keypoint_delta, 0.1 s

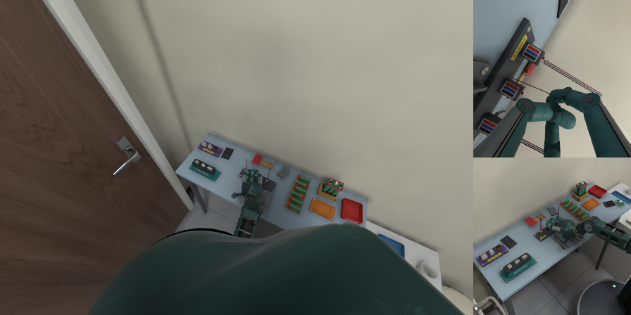R 79 744 435, 11 14 98, 2 -99 14, 5, tips 0 22 118, 4 2 148, -5 3 150. Base. Head -35 55. Camera 824, 0 82 57, 100 0 0

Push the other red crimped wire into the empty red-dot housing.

R500500500500496500500505499t500499500i497499498m502499499 B500500500
